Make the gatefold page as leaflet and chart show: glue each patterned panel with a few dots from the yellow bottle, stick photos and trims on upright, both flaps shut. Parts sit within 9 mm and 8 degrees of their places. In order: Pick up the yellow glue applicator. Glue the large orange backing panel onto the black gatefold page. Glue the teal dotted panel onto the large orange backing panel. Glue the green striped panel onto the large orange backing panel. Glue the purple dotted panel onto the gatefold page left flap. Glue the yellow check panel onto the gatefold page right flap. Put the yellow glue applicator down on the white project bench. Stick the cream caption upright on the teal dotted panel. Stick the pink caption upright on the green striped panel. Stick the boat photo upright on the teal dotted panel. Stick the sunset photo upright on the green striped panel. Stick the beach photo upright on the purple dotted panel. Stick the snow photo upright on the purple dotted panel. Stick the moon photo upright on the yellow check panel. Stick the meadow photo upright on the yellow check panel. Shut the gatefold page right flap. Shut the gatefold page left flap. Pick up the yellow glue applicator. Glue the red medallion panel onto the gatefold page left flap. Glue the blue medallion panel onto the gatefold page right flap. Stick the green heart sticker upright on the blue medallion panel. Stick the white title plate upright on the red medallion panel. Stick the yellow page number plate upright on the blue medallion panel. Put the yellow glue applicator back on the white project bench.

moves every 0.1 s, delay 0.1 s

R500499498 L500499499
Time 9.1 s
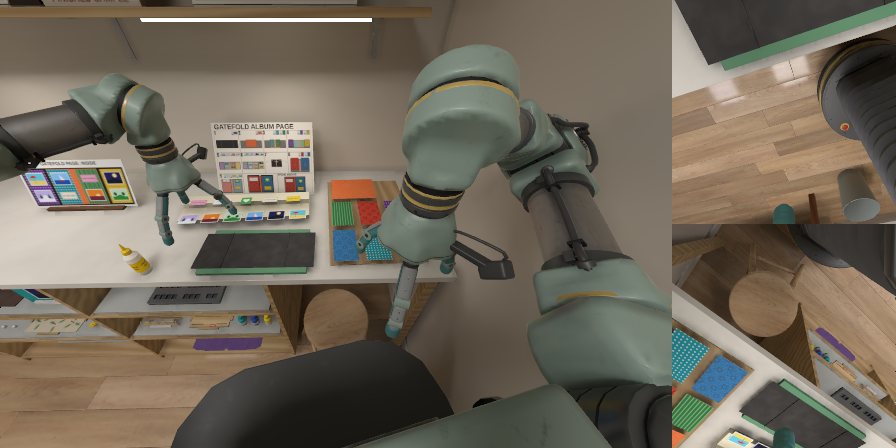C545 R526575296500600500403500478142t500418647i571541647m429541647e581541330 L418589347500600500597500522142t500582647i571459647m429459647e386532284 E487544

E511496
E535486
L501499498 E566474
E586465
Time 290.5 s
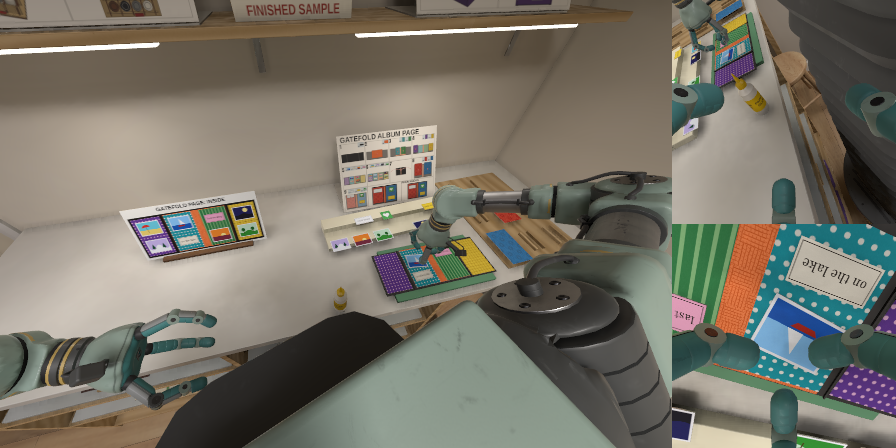C549 R574657353500600500400500493034t500475632i522512633m478513633e620562312 L444609272591538517521493403086t500551646i544475647m456474647e364577196 E471549

hold
hold
B499495500
B496485500
B493473500
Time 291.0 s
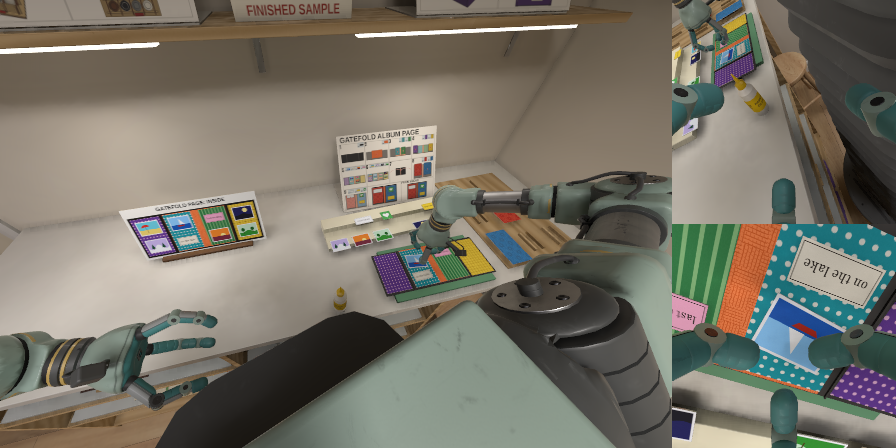C549 R575656353501600500400501493034t500475632i522512633m478513633e621562312 L444609272591537518521494403086t500551646i544475647m456474647e365577197 E471549

B490463500
B488455500
B486448499
B484442499
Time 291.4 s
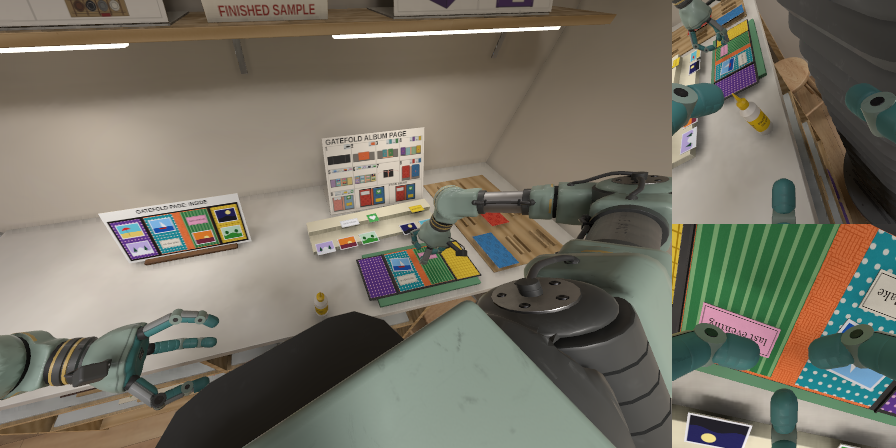C549 R574657352500600500400500493034t500475632i522512633m478513633e617562311 L444609272591538517521494403086t500551646i544475647m456474647e361577196 E471549

B483439500
B483439500
B484440500
B485443500
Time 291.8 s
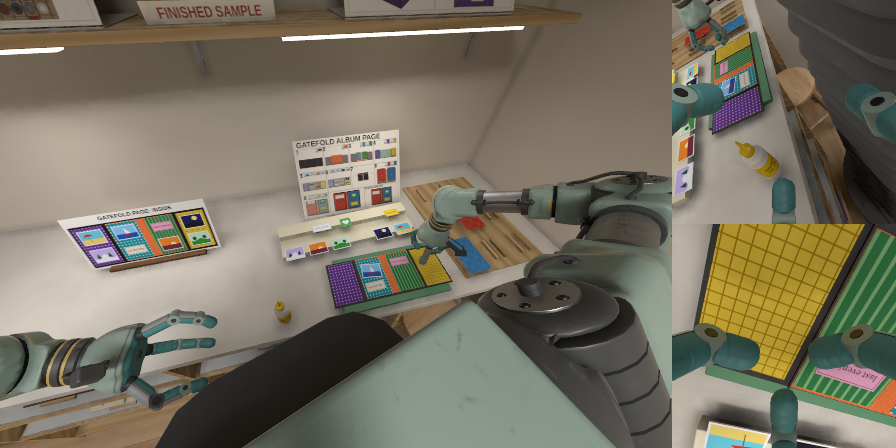C549 R574657353500600500400500493034t500475632i522512633m478513633e616562311 L443609272591538517521494403086t500551646i544475647m456474647e360577196 E471549

B486447500
B488454499
B490463499
B493473500
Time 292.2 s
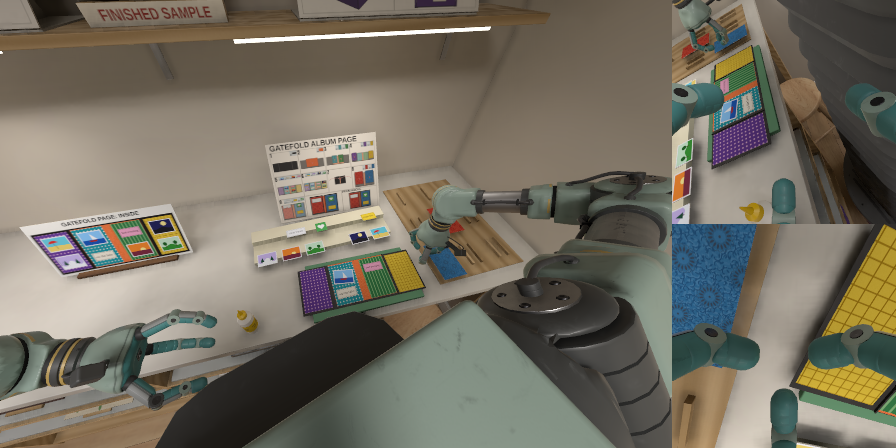C549 R573657352499600500400499493034t500475632i522512633m478513633e618562311 L443609271591538517521493403086t500551646i544475647m456474647e362577196 E471549

B496484500
hold
hold
hold
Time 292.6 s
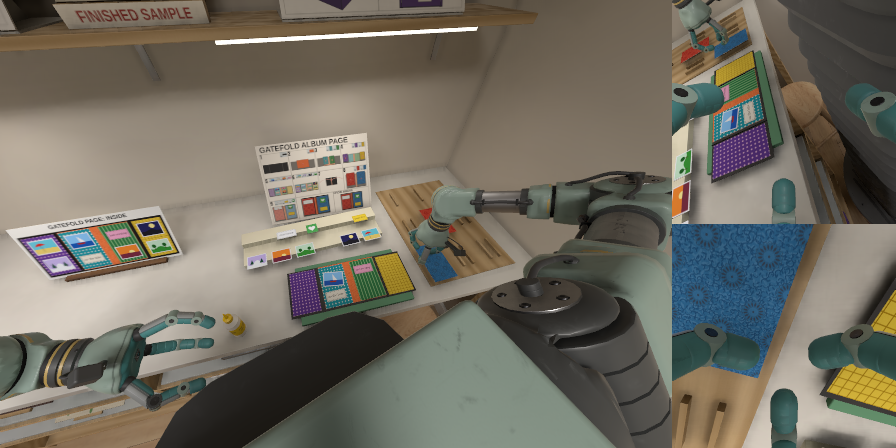C549 R573657352500600500400500493034t500475632i522512633m478513633e619563312 L442609271591538518522493403086t500551646i544475647m456474647e363577196 E471549

hold
hold
hold
hold
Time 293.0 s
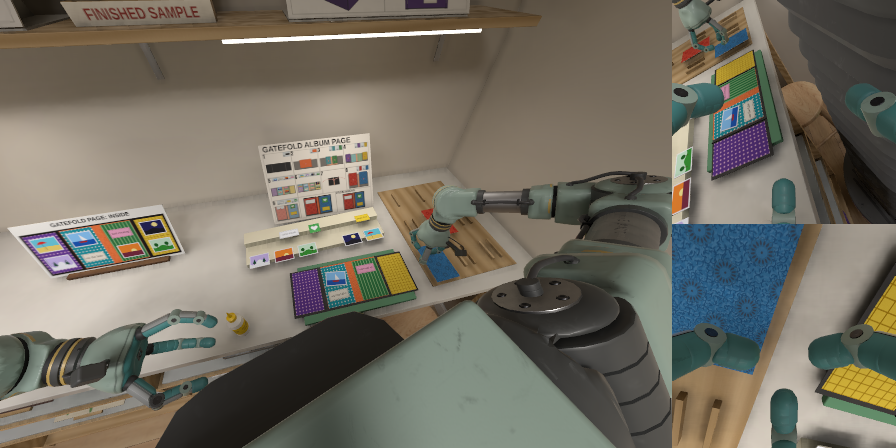C549 R574656353500600500400500493034t500475632i522512633m478513633e620562312 L444609272591538517521494403086t500551646i544475647m456474647e364577196 E471549

hold
hold
R490488496
R480478494
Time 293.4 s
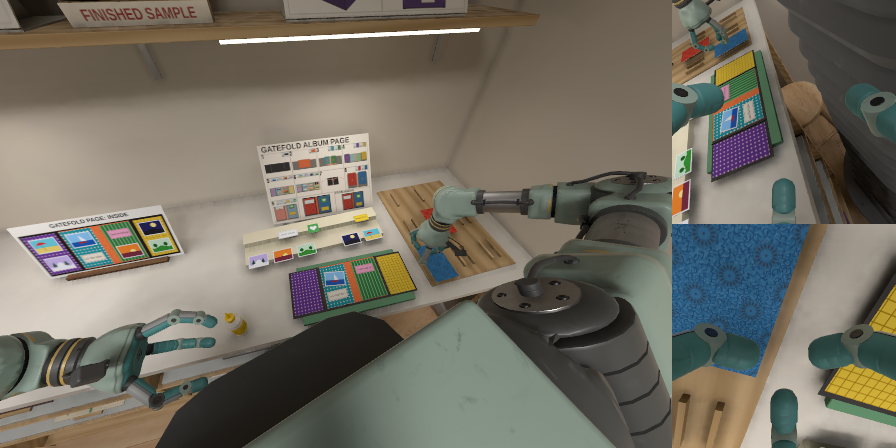C549 R572655352500600500400500493034t500475632i522512633m478513633e620562312 L444609272591538517521493403086t500551646i544475647m456474647e364577196 E471549

R461476489500500501500
R445482486500500502500
R433490482499500503500
R429495482
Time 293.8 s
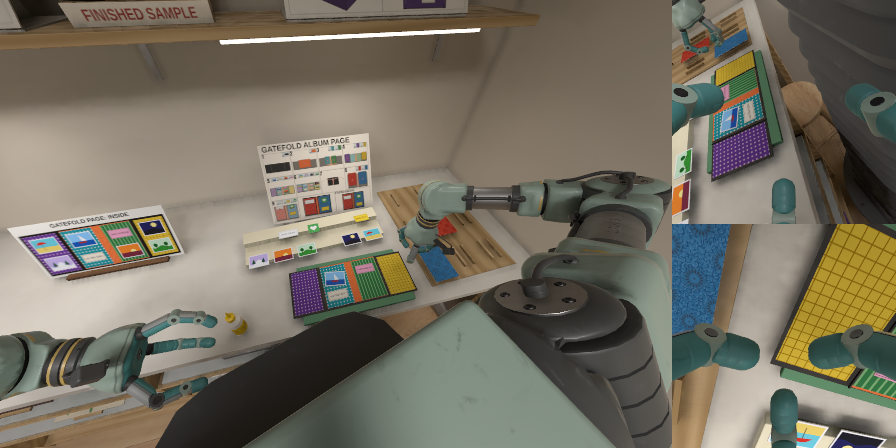C549 R555649348498600500400498493034t500475632i522512633m478513633e615567316 L444609272591538517521494403086t500551646i544475647m456474647e364577197 E471549

R428498482500499502500
R429500481500499502500
R429501481500500503500
R430503481500500503500
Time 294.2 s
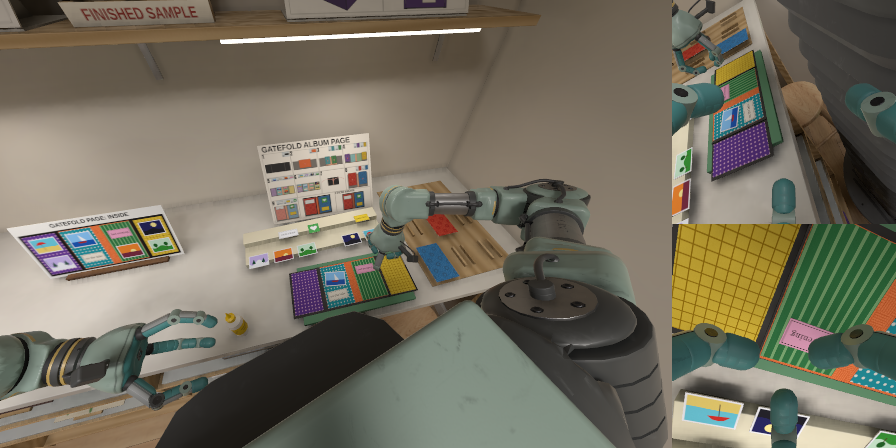C549 R529649341495600500400495492034t500475632i522512633m478513633e600579327 L444609272591538517521493403086t500551646i544475647m456474647e364577196 E471549

R434507482500500503500
R442512484
R458517488
R474520493500500501500
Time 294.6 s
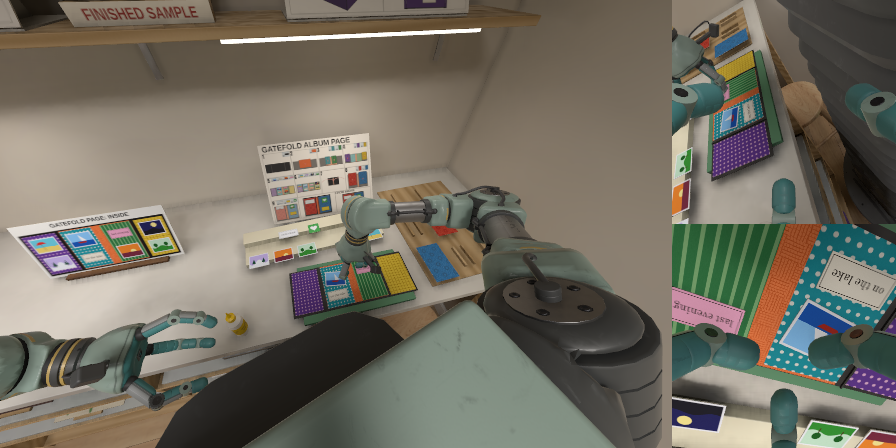C549 R508654336493600500401493492034t500475632i522512633m478513633e582589334 L444609271591538517521494403086t500551646i544475647m456474647e364577196 E471549

R489515496
hold
hold
hold
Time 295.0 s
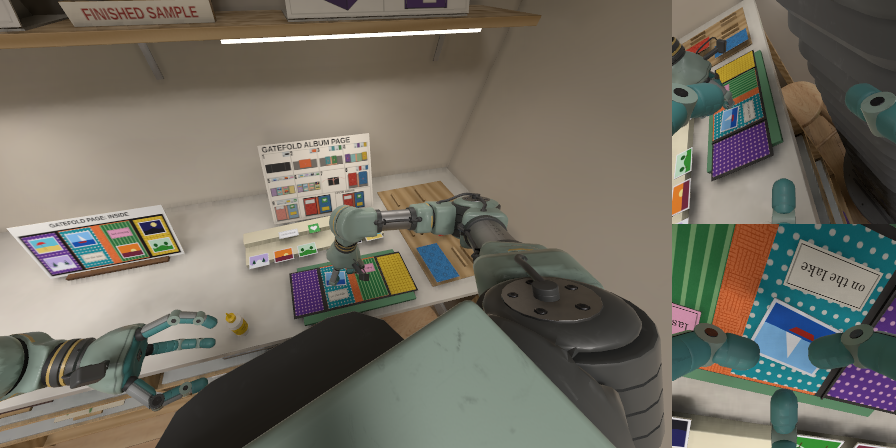C549 R504658335492600499401492492034t500475632i522512633m478513633e579592333 L444609271591538518521494403086t500551646i544475647m456474647e364577196 E471549

hold
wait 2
R502499500
R502499501
hold
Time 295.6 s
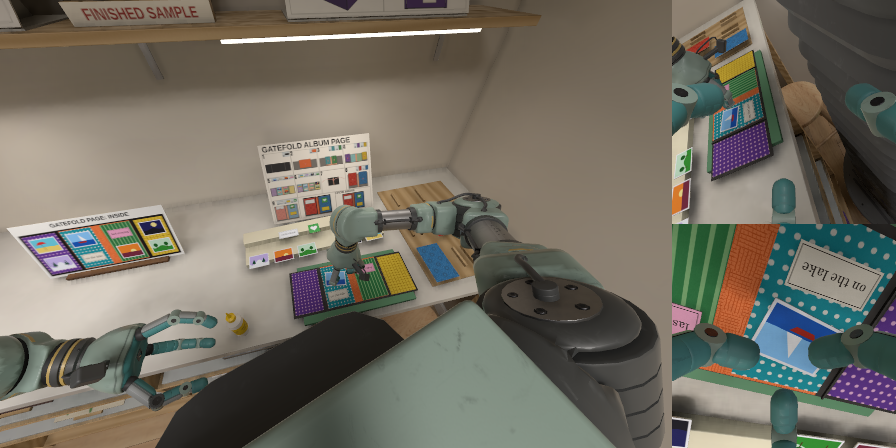C549 R505658335492600499401492492034t500475632i522512633m478513633e579592333 L444609271591538517521494403086t500551646i544475647m456474647e364577196 E471549

R501499500
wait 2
R501499499 L507490493503501504500t500492500i493504500m507504500
L516484490506503509500t500488500i490506500m510506500
L530492502511507517500t500488500i489506500m510506500
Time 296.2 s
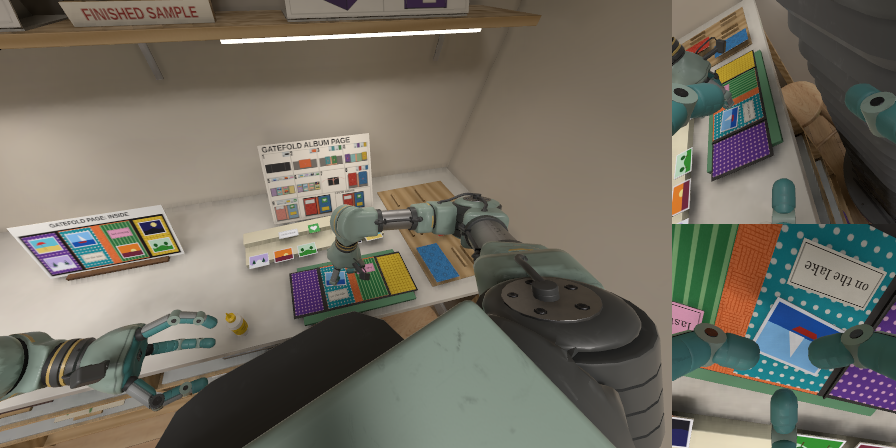C549 R505658336492600499401492492034t500475632i522512633m478513633e580592333 L445607270590540518521496402079t500547646i541477647m458476647e364575196 E471549

L541509523514510522500t500488500i489506500m510506500
L546521544515511523500t500490500i491505500m510506500
L543526556514510522500t500494499i492505498m508505498
L538527561512509519500t500498500i497501500m502501500
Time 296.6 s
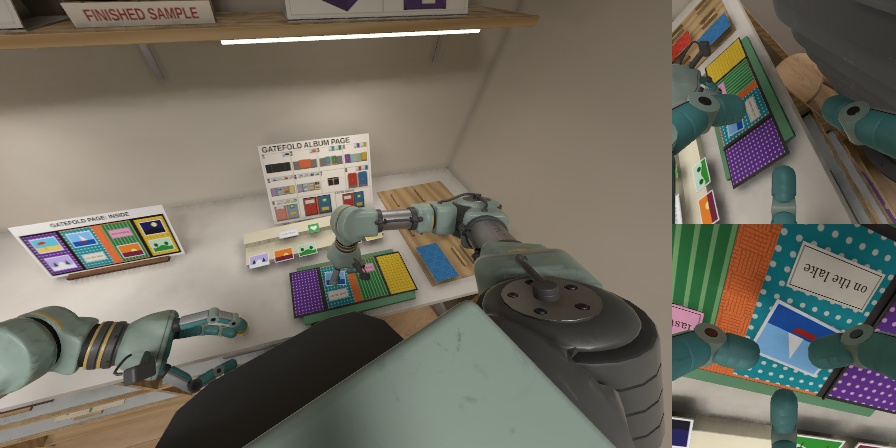C549 R505658336492600500401492492034t500475632i522512633m478513633e579592333 L458612280579559515507516402051t500533646i529484647m470483647e366581223 E471549

L535528562510509517500t500496499i495503498m505503498
L532529562508508515500t500489497i486508495m514508495
L529531562507507513500t500499500i498501500m502501500
L525536560505506511500t500494499i493504498m508504498
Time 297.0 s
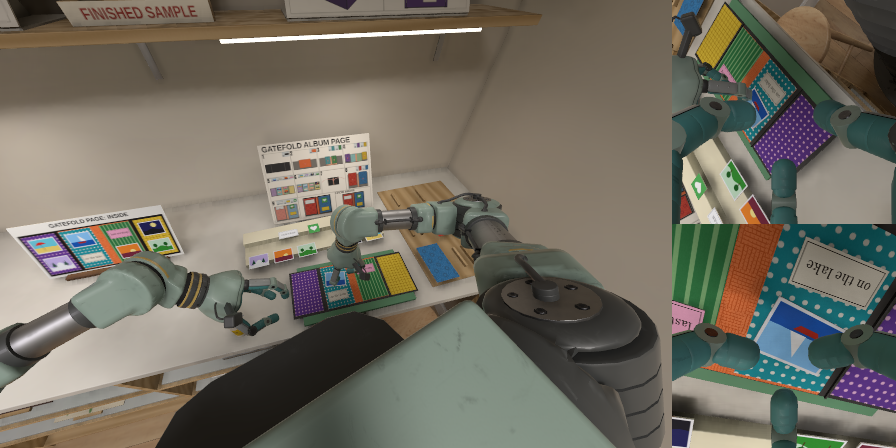C549 R505658335492600499401492492034t500475632i522512633m478513633e579592332 L471623302567573515491527404032t500525644i519489644m480488644e380585251 E471549

L521541557504505509500t500506502i508495503m493496503
L516547548503504506500
L511551537
L506548522
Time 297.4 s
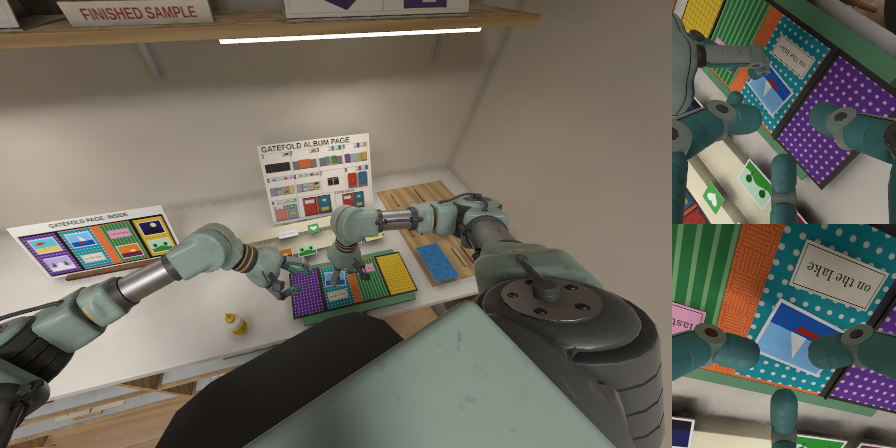C549 R505658335492600499401492492034t500475632i522512633m478513633e579592332 L478638323560578514482530406041t500529646i524486646m476486646e394592265 E471549

L501541510
L499534502501499501500
L499529499
L499524498
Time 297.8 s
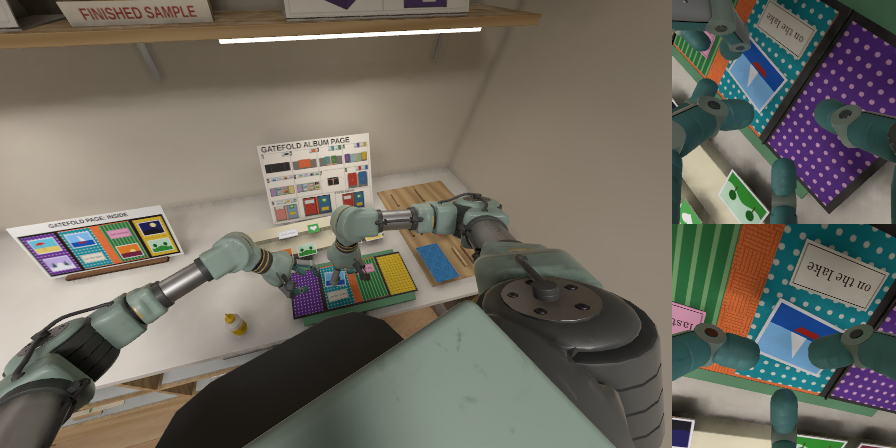C549 R505658335492600499401492492034t500475632i522512633m478513633e579592333 L479654327560579514482531407045t500531646i526485646m474485646e400600264 E471549

L499518499
L500513499
L500509499
L500506498
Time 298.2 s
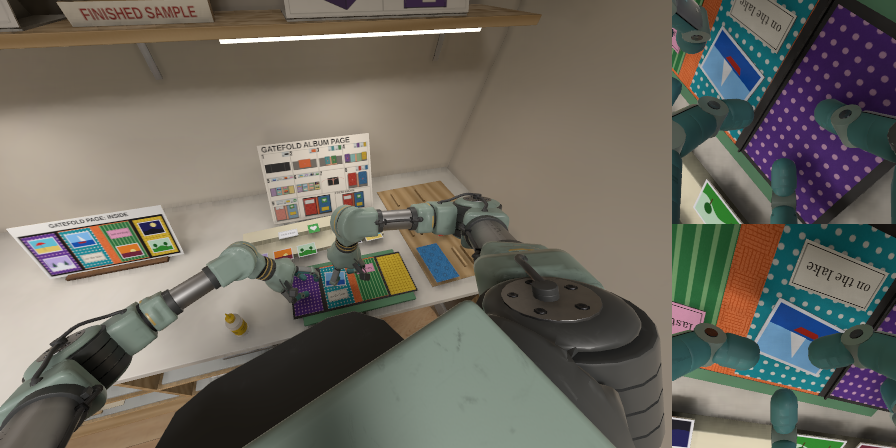C549 R505658335492600499401492492034t500475632i522512633m478513633e579592332 L479661327560579514482531407045t500531646i526485646m474485646e402603263 E471549

L500504498
L499503498
Lt500501501
hold
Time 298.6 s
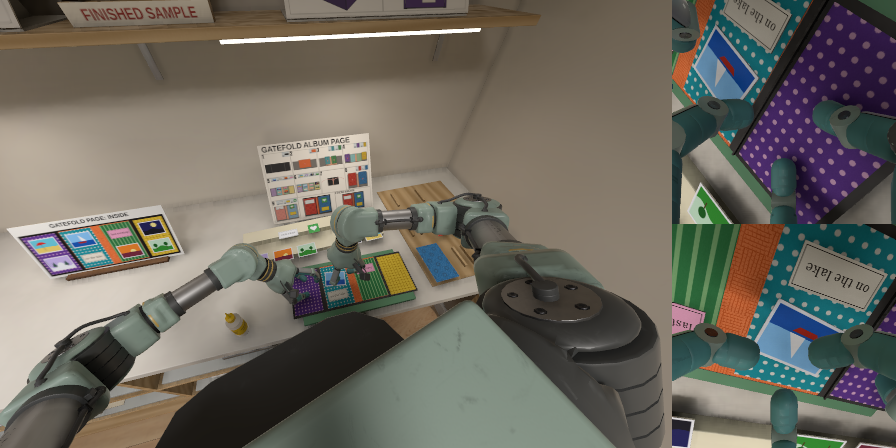C549 R505658336492600500401492492034t500475632i522512633m478513633e579592333 L479662328560579514482531407044t500529646i526485646m474484646e402604263 E471549

Lt500502502
Lt500503502
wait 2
L500504499t500504501
L500506499
L500507499
L499508499t500505502
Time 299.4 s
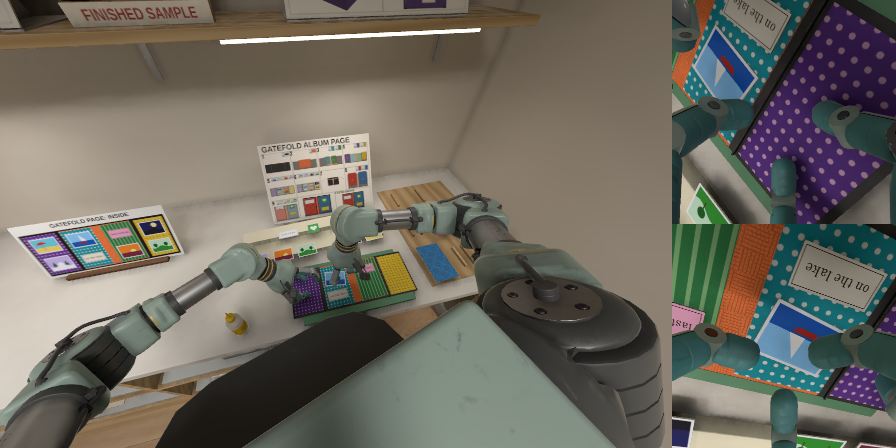C549 R505658336492600500401492492034t500475632i522512633m478513633e579592333 L479662328560579514482530406043t500529646i526485646m474485646e403604264 E471549

L499508499
Lm499500501
Lt500506503
Lt500507503m498501501
hold
Lt500508503m497501501
hold
